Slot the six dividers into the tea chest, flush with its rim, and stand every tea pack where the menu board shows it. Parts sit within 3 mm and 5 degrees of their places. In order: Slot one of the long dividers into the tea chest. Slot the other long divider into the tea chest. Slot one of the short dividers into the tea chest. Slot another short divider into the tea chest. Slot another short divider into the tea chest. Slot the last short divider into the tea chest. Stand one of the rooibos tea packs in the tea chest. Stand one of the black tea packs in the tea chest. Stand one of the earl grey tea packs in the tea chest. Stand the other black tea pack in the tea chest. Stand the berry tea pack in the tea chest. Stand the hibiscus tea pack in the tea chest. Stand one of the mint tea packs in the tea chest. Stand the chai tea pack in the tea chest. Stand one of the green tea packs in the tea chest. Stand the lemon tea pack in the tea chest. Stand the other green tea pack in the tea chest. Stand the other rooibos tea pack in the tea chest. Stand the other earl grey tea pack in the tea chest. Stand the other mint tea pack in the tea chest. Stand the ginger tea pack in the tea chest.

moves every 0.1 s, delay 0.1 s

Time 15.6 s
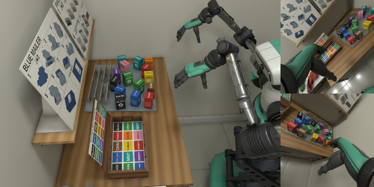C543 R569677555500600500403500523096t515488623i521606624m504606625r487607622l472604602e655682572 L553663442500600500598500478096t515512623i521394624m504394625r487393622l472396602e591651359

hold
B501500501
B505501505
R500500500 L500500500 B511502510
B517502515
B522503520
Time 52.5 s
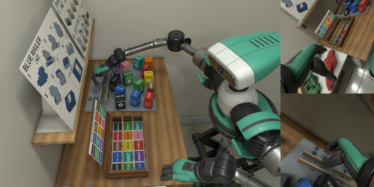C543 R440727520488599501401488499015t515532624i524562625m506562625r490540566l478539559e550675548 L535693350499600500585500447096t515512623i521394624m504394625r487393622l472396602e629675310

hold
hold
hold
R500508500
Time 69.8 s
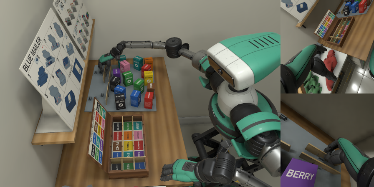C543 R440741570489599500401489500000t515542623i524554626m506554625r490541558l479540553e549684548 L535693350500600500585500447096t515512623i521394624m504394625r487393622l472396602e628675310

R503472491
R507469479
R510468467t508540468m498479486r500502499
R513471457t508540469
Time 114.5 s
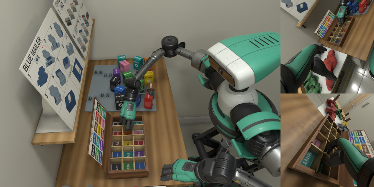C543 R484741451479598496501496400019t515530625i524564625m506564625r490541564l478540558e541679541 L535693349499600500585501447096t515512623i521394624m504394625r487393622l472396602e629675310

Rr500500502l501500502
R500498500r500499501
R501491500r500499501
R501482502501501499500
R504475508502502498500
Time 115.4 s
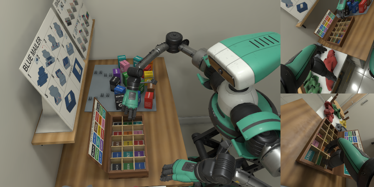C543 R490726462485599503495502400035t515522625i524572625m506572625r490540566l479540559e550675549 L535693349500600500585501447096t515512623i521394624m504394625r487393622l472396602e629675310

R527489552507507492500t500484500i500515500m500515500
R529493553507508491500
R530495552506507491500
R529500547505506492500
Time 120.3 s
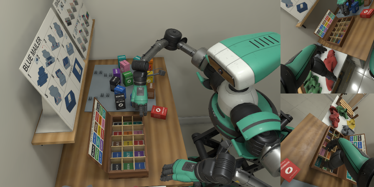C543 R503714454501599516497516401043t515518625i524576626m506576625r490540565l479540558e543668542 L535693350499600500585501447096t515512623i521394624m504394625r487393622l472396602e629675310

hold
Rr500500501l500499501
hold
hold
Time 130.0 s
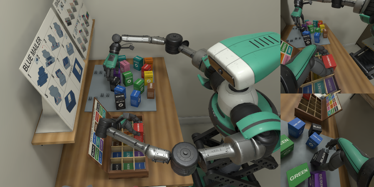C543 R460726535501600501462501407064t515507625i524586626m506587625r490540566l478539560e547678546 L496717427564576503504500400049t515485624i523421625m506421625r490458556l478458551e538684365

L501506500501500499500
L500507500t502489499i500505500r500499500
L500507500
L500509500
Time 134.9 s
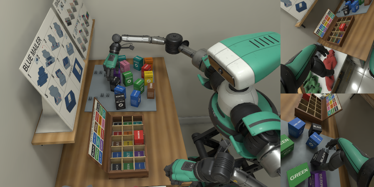C543 R460726535501600501462501407064t515507625i524586626m506587625r490540566l478539560e547677546 L535694350500600499585500448060t515491625i524416626m506416625r490460566l479461559e626679309

R501504500500501500500
R501510501
R500515501
R500516500500501501500t500502500i500498500m500497501
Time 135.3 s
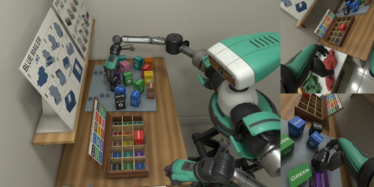C543 R460730535501600501461501408064t515507625i524586626m506587625r490540566l478539560e547679547 L535694350500600499585500448060t515491625i524416626m506416625r490460566l479461559e626679309

R500513500t500503500i500499500m500499500
R500507500500500500500t501507500i500497500m500497500r500501498l501501498
Rt500499500i500500499m500499500r500501500l501500500
Rt500503500i500497500m500496500r500500499
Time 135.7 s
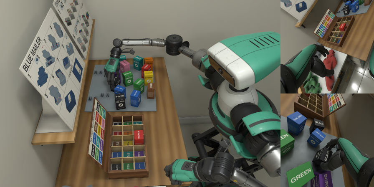C543 R460733535501600501461501408058t515511625i523584625m506584625r490541565l479539559e548680547 L535694350500600499585500448060t515491625i524416626m506416625r490460566l479461559e626679309

Rm500497500r500500501
Ri500495501m500495500
Rt500504500i500495500m500495500r500500501
Rt500504500i500495500m500495500
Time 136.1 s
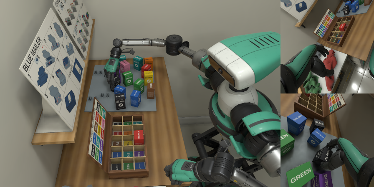C543 R460733535501600501461501408052t515513625i524580626m506579625r490540566l479539560e548680547 L535694350500600499585500448060t515491625i524416626m506416625r490460566l479461559e626679309

Rt500502500i500500499m500499500
Rt500507499i500499499m500498499r500500499l500500499
Rt500511499i500497500m500496499r500500497l500500497
Ri500496500l501500497
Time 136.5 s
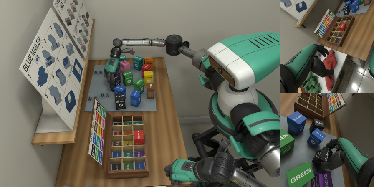C543 R460733535501600501461501408050t515514624i524580625m506579625r490540565l479539558e548680547 L535694350500600499585500448060t515491625i524416626m506416625r490460566l479461559e626679309

Rt501510499i500494500m500493499r500500497
Rr500500497l501501497
hold
Rr500500497l500500498
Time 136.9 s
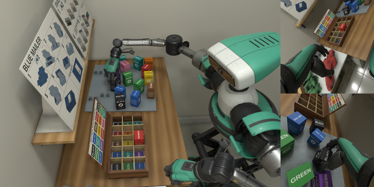C543 R460733535501600501461501408049t515514625i524578625m507578625r490540561l479540555e548680547 L535694350500600499585500448060t515491625i524416626m506416625r490460566l479461559e626679309

Rr500500497l500500498
R500499500
R501492500500502500500
R501481499500505500500t500511499r500501498l500501499
R501469498500513500500e516488511
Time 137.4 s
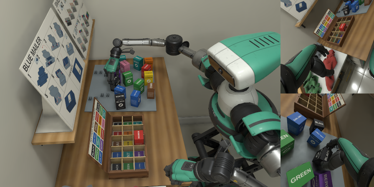C543 R460731535501600501459501409049t515514625i524578625m507578625r490540558l479540553e549679548 L535694350500600499585500448060t515491625i524416626m506416625r490460566l479461559e626679309

R502461496500520500500e521486514
R505457492500526500500r499501499l500501499
R507457486500529501500
R510466480500530500500
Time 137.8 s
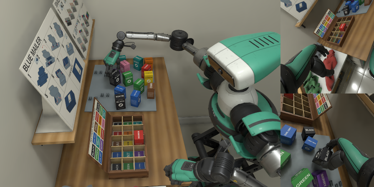C543 R461715532501600501433501426049t515514625i524578625m507578625r490541557l478541551e559674554 L535694350500600499585500448060t515491625i524416626m506416625r490460566l479461559e626679309

R509471474499530500500r500502499
R507476470499530500500
R505480468499530500500
R504483468500530500500
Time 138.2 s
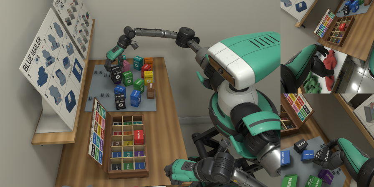C543 R465703521500600501407500462049t515514625i524578625m507578625r490543556l478542551e564673557 L535694350500600499585500448060t515491625i524416626m506416625r490460566l479461559e626679309

R503485468500530500500
R501487467499530500500e482486489 Le500500501
R500489467499530500500e477484485
R500492467500530500500e473482480
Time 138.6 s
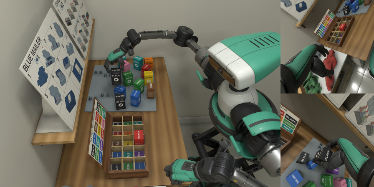C543 R465697507499600500400499505049t515514625i524578625m507578625r490543556l478542551e557668553 L535694350500600499585500448060t515491625i524416626m506416625r490460566l479461559e626679309

R499496466500530500500
R499500465500530500500
R499504465500530500500
R499509466500530500500
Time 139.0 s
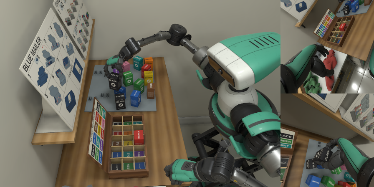C543 R465696493499600501412498548049t515514625i524578625m507578625r490543556l478542551e544661541 L535694350500600499585500448060t515491625i524416626m506416625r490460566l479461559e626679309

R499513466500530500500
R499516466500530500500e471493456
R500519466500530500500e474492452
R502521465500530500500e479489449
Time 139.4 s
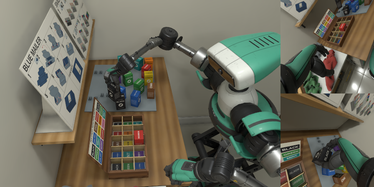C543 R464701478499600502441498581049t515514625i524578625m507578625r490543556l478542551e531658522 L535694350500600499585500448060t515491625i524416626m506416625r490460566l479461559e626679309

R504523464500530500500e483489446
R506522465500528500500e487492447
R508523467500524500500e492497453
R507520476500518500500e495499464
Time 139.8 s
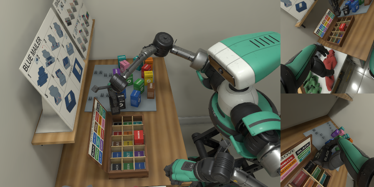C543 R466711463499600503480497598049t515514625i524578625m507578625r490543556l478542551e525655500 L535694350500600499585500448060t515491625i524416626m506416625r490460566l479461559e626679309

R504516486500512500500e498501478
R502507495e500499491
Re500500498
hold
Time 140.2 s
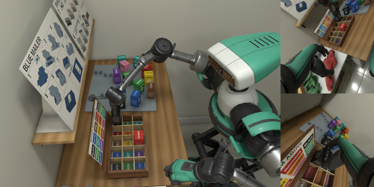C543 R468717458499600503495497600049t515514625i524578625m507578625r490543556l478542551e525655494 L535694350500600499585500448060t515491625i524416626m506416625r490460566l479461559e626679309

R499500500
hold
R500501501499500500500
R500501502498500500500
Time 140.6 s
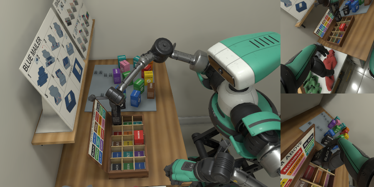C543 R468717458499600503495497600049t515514625i524578625m507578625r490543556l478542551e524655494 L535694350500600499585500448060t515491625i524416626m506416625r490460566l479461559e626679309

R499504502
R500506501
R500509500t502511499i499495500
R500512500
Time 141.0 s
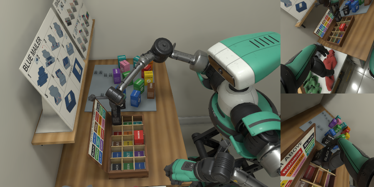C543 R468719458499600501494499600049t515514625i524578625m507578625r490543556l478542551e524657495 L535694350500600499585500448060t515491625i524416626m506416625r490460566l479461559e626679309

R500517500
R500521501
R501520501
R501515500t500508499i499496499m500496499
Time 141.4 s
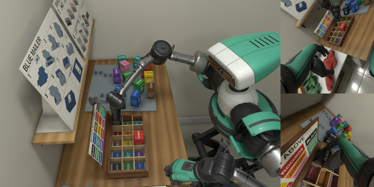C543 R468727458500600501494499600049t516514625i524578626m507578625r490543556l478542551e523660495 L535694350500600499585500448060t515491625i524416626m506416625r490460566l479461559e626679309

R500508500t500503500i500499500m500499500
R500502500t500499500i500501500m500501500
Rt500499500i500502500m500502500
Rt500499500i500502500m500502500
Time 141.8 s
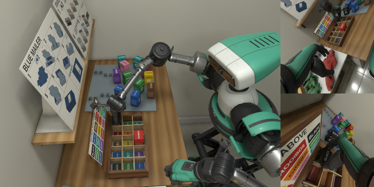C543 R468730458499600501494499600052t516512625i523579626m507579625r490543556l478542551e523662495 L535694350500600499585500448060t515491625i524416626m506416625r490460566l479461559e626679309

Rt500498500i500503500m500503500
Rt500496500i500504500m500504500
Rt500497500i500504500m500504500r500499501l500500501
Rt500499500i500502500r500498504l500500503
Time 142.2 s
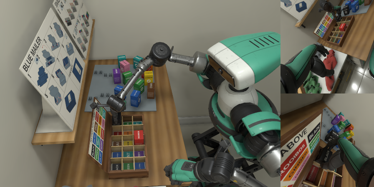C543 R468730458499600501494499600058t516509625i523583626m507583625r490543556l478542551e523662495 L535694350500600499585500448060t515491625i524416626m506416625r490460566l479461559e626679309

Rt499501500m500501500r500499503l500499503
Rr500499506l501498505
hold
Rl500500503
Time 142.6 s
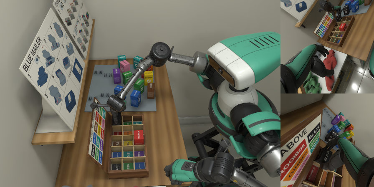C543 R468730458499600501494499600060t515510625i523584626m507584625r490541561l478540556e523662495 L535694350500600499585500448060t515491625i524416626m506416625r490460566l479461559e626679309

R500498500r500500502l500500502
R500493500r500500502l500500502e502493499
R500487501500499500500r500500502
R501483507500496500500
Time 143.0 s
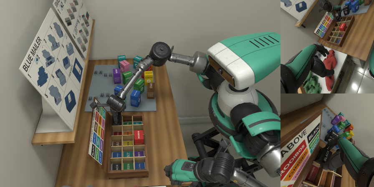C543 R467728458499600501494499600059t515510625i523584626m507584625r490541565l478540559e523659495 L535694350500600499585500448060t515491625i524416626m506416625r490460566l479461559e626679309

R501481515500493500500t500497500i500503500m500503500r500499501
R500482528500487500500
R499484539500481500500
R499488546500476500500e521488554
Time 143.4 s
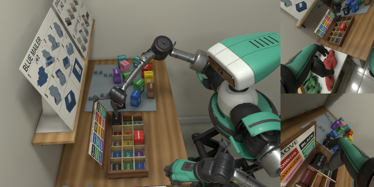C543 R467721467499600501480499598064t515507625i523587626m507587625r490540566l478540559e527654508 L535694350500600500585500448060t515491625i524416626m506416625r490460566l479461559e626679309

R499493549500473500500e526490555
R501498550500472501500
R502501549500472501500e533513559
R503505549500473500500e536527558 L500500500
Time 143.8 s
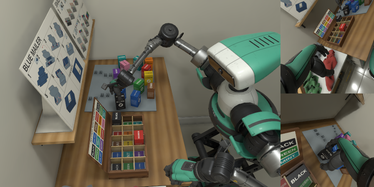C543 R468719488499600500443499582065t515507625i523587626m507587625r490540566l478540559e540654533 L535694350500600500585500448060t515491625i524416626m506416625r490460566l479461559e626679309

R503507550500474500500e539535553
R501509546500478500500
R500509540500482500500
R500511528500488500500
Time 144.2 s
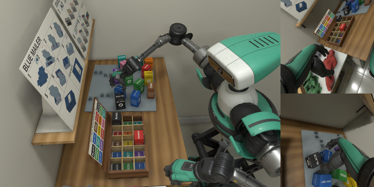C543 R468722508500600500418500557065t515507625i523587626m507587625r490540566l478540559e556666551 L535694350500600499585500448060t515491625i524416626m506416625r490460566l479461559e626679309

R500510516501493500500
R500506507
R500502502500499500500
hold
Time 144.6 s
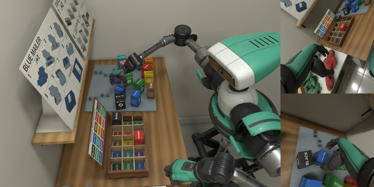C543 R468725514500600501413500549065t515507625i523587626m507587625r490540566l478540559e559669554 L535694350500600499585500448060t515491625i524416626m506416625r490460566l479461559e626679309

hold
R500505500
R500510500
R500514500
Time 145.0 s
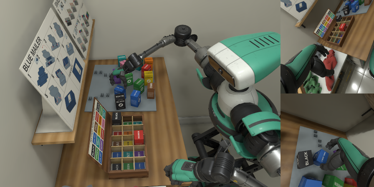C543 R468727514500600500413500548065t515507625i523587626m507587625r490540566l478540559e559670554 L535694350500600499585500448060t515491625i524416626m506416625r490460566l479461559e626679309

R500516500t500502500i500499500m500497500
R500513500t500503500i500497500
R500508500500500501500m500497500
Rt500502500i500500499
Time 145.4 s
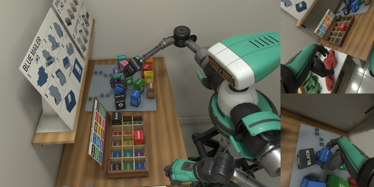C543 R468733514500600500413500549061t515509625i523585626m507584625r490540566l478540559e558671553 L535694350500600499585500448060t515491625i524416626m506416625r490460566l479461559e626679309

Rt500507500i500498500m500496500r500500498l501500499
Rt500501500i500499500m500499500r500501500l501499500
Rt500505499i500496500m500496499r500500499l501500499
Rt500509499i500494500m500494499r500500497l500500497
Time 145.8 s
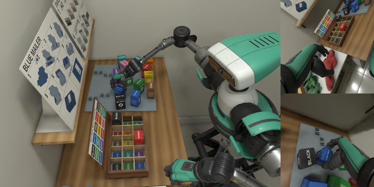C543 R468733514499600500413499548055t515513625i523584625m507582625r490540565l479539559e558671554 L535694350500600499585500448060t515491625i524416626m506416625r490460566l479461559e626679309

Ri500494500r500500497l500500497
Rt500509499i500494499m500493499r500500497l501500498
Rt500509499r500500497l501501498
Rt500510499i500495500l501501498
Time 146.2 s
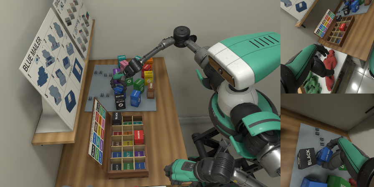C543 R468733514499600500413499548049t515515624i524579625m507579625r490540562l479539556e558671554 L535694350500600499585500448060t515491625i524416626m506416625r490460566l479461559e626679309

Ri500496500r500500497l500500498
Rt501510499r500501497l500500498
hold
R501495500
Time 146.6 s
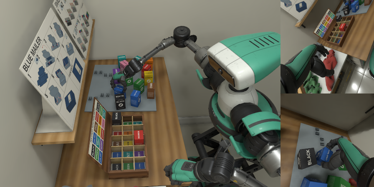C543 R468733514499600500413499548049t515515624i524579625m507579625r490541558l479540553e558671554 L535694350500600499585500448060t515491625i524416626m506416625r490460566l479461559e626679309

R501487501r499501498l500501499
R501475501
R501464501
R503456500500499500500r500502499l500501499
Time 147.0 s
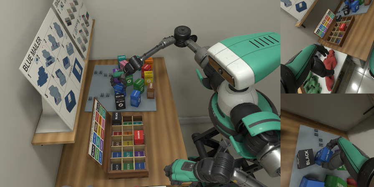C543 R469726514499600500413499548049t515515624i524579625m507579625r490542556l478541552e560670554 L535694350500600499585500448060t515491625i524416626m506416625r490460566l479461559e626679309

R506454501500496500500
R509459500500494500500
R512470498500493499500
R517482491500491499500
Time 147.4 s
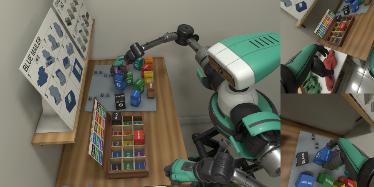C543 R471708514499600500410499543049t515515624i524579625m507579625r490543556l478542551e563669556 L535694350500600499585500448060t515491625i524416626m506416625r490460566l479461559e626679309

R521490482500489500500
R524493471500485500500
R526493459501481500500
R525491452500477500500
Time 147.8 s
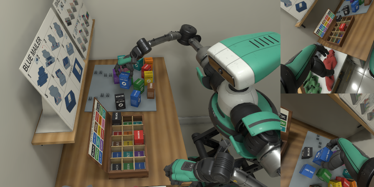C543 R481704505499600500403499525049t515515624i524579625m507579625r490543556l478542551e566670557 L535694350500600499585500448060t515491625i524416626m506416625r490460566l479461559e626679309

R523490448500474500500e495491496
R521490447500473500500e492486494
R520489446500472499500
R519489446499471499500
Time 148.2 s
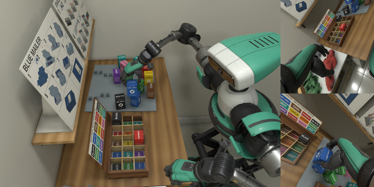C543 R490700482499600501401499487049t515515624i524579625m507579625r490543556l478542551e562665555 L535694350500600499585500448060t515491625i524416626m506416625r490460566l479461559e626679309

R518489446499470500500
R516490446499470500500
R514491446499471500500
R512494445499471500500e475483476
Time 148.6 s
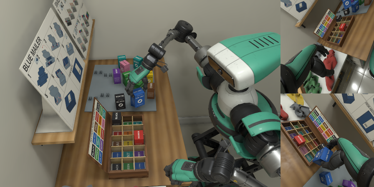C543 R498695459499600501416500446049t515515624i524579625m507579625r490543556l478542551e554659548 L535694350500600499585500448060t515491625i524416626m506416625r490460566l479461559e626679309

R510497444499470500500e473484472
R506502444499471500500e470490468
R502510444499472499500e466499463
R497517445499472499500e466504460
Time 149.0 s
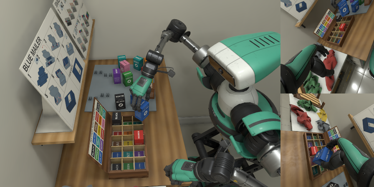C543 R502695436499600501446500416049t515515624i524579625m507579625r490543556l478542551e541654534 L535694350500600499585500448060t515491625i524416626m506416625r490460566l479461559e626679309

R493522447499473500500e467508456
R493525448499475500500
R494525448498477500500
R496526450498480500500
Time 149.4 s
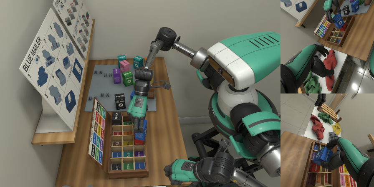C543 R500704413500600501482501402049t515515624i524579625m507579625r490543556l478542551e527659514 L535694350500600499585500448060t515491625i524416626m506416625r490460566l479461559e626678309

R496526456499483500500e483520456
R497525467499488501500e489515465
R499521479
R500514490499499500500t502510499i499496500
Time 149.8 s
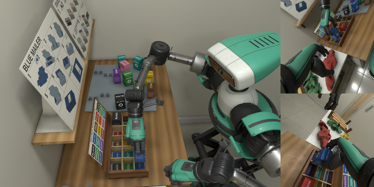C543 R498715397500600500504500400049t515515624i524579625m507579625r490543556l478542551e522666500 L535694350500600499585500448060t515491625i524416626m506416625r490460566l479461559e626679309

R500506498500500500500
hold
hold
hold
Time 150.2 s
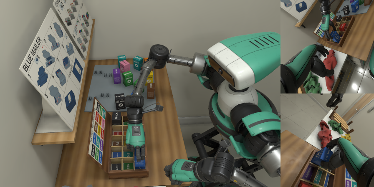C543 R498718395500600500505500400049t517515624i523579626m507579625r490543556l478542551e522667499 L535694350500600499585500448060t515491625i524416626m506416625r490460566l479461559e626679309

hold
R500503500499498499500
R501506500498497499500
R501508500t499510499
R500507500
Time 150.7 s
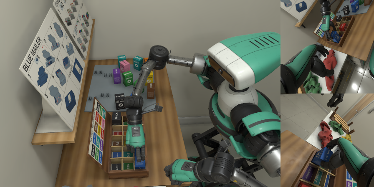C543 R499719395501600498507498400049t517515624i523579626m507579625r490543556l478542551e522669499 L535694350500600499585500448060t515491625i524416626m506416625r490460566l479461559e626679309

R500509500
R500512500
R500517500
R500521500
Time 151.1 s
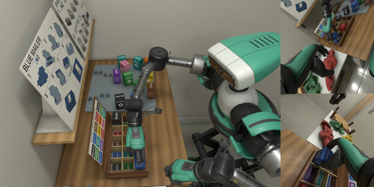C543 R498724395501600498507498400049t516515624i523579626m507579625r490543556l478542551e521672499 L535694350500600499585500448060t515491625i524416626m506416625r490460566l479461559e626679309

R500520500e499507499
R501515500t500508499i500497499m500496499e500503500
R501508500t500503500i500499500m500499500
Rt500499500i500501500m500501500
